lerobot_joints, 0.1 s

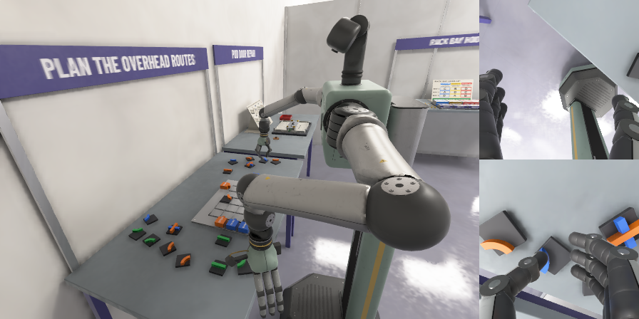R joints 80 69 -108 65 -61 9 59, 482 -607 886, 4 3 -100, 86 50 5, 26, tips 0 -23 145, 23 20 147, 0 21 147, -23 21 146. L joints 96 99 -112 130 -80 -13 -121, 276 461 963, -3 5 -100, 48 -88 -5, 126, tips 0 76 145, 23 -74 147, 0 -74 147, -23 -74 147. Torso joints 837. Base. Camera 182 893 1550, 28 -87 -41, -96 -28 -6
{"right_j1.pos": 80.3, "right_j2.pos": 69.0, "right_j3.pos": -108.4, "right_j4.pos": 65.5, "right_j5.pos": -61.1, "right_j6.pos": 9.4, "right_j7.pos": 59.0, "right_grip.pos": 21, "right_thumb_x.pos": 0.0, "right_thumb_y.pos": -23.1, "right_thumb_z.pos": 144.9, "right_index_x.pos": 23.0, "right_index_y.pos": 20.4, "right_index_z.pos": 146.6, "right_middle_x.pos": 0.0, "right_middle_y.pos": 20.9, "right_middle_z.pos": 146.8, "right_ring_x.pos": -23.0, "right_ring_y.pos": 21.3, "right_ring_z.pos": 146.1, "left_j1.pos": 95.5, "left_j2.pos": 99.0, "left_j3.pos": -112.2, "left_j4.pos": 130.2, "left_j5.pos": -80.4, "left_j6.pos": -12.8, "left_j7.pos": -120.7, "left_grip.pos": 100, "left_thumb_x.pos": 0.0, "left_thumb_y.pos": 75.7, "left_thumb_z.pos": 144.9, "left_index_x.pos": 23.0, "left_index_y.pos": -74.1, "left_index_z.pos": 146.5, "left_middle_x.pos": 0.0, "left_middle_y.pos": -74.1, "left_middle_z.pos": 146.5, "left_ring_x.pos": -23.0, "left_ring_y.pos": -74.1, "left_ring_z.pos": 146.5, "t1.pos": 837.0, "forward.pos": 0.0, "left.pos": 0.0, "turn_left.pos": 0.0}

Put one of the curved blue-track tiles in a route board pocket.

{"right_j1.pos": 79.8, "right_j2.pos": 68.0, "right_j3.pos": -110.7, "right_j4.pos": 58.5, "right_j5.pos": -59.2, "right_j6.pos": 13.0, "right_j7.pos": 55.6, "right_grip.pos": 21, "right_thumb_x.pos": 0.0, "right_thumb_y.pos": -22.7, "right_thumb_z.pos": 144.8, "right_index_x.pos": 23.0, "right_index_y.pos": 20.7, "right_index_z.pos": 146.7, "right_middle_x.pos": 0.0, "right_middle_y.pos": 20.7, "right_middle_z.pos": 146.8, "right_ring_x.pos": -23.0, "right_ring_y.pos": 21.4, "right_ring_z.pos": 146.0, "left_j1.pos": 95.6, "left_j2.pos": 99.0, "left_j3.pos": -112.1, "left_j4.pos": 130.2, "left_j5.pos": -80.6, "left_j6.pos": -12.7, "left_j7.pos": -120.6, "left_grip.pos": 100, "left_thumb_x.pos": 0.0, "left_thumb_y.pos": 75.8, "left_thumb_z.pos": 144.9, "left_index_x.pos": 23.0, "left_index_y.pos": -74.1, "left_index_z.pos": 146.5, "left_middle_x.pos": 0.0, "left_middle_y.pos": -74.1, "left_middle_z.pos": 146.5, "left_ring_x.pos": -23.0, "left_ring_y.pos": -74.1, "left_ring_z.pos": 146.5, "t1.pos": 836.0, "forward.pos": 0.0, "left.pos": 0.0, "turn_left.pos": 0.0}
